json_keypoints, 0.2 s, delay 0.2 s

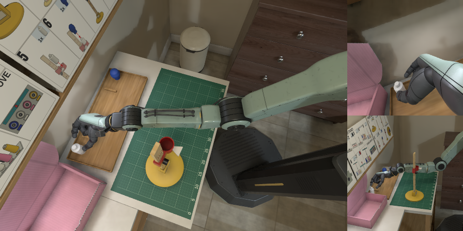R 302 801 80, -31 73 -60, 92 40 0, 31, tips 20 22 148, 20 90 150, 8 52 90, -14 48 80. Base. Camera 10 513 810, 33 -11 -94, -35 -94 -1
{"arm": {"points": [339.4, 713.0, 152.8, 278.3, 790.8, 80.3, 324.9, 810.9, 80.3], "thumb": [19.7, 21.6, 148.3], "index": [19.8, 90.4, 149.6], "middle": [8.0, 52.5, 89.7], "ring": [-13.5, 48.2, 79.7]}, "base": [0.0, 0.0, 0.000]}

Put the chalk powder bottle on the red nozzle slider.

{"arm": {"points": [337.1, 718.9, 146.5, 276.0, 796.7, 73.9, 322.7, 816.8, 73.9], "thumb": [19.9, 21.5, 148.3], "index": [19.8, 90.3, 149.6], "middle": [8.0, 52.5, 89.9], "ring": [-13.6, 48.6, 79.8]}}
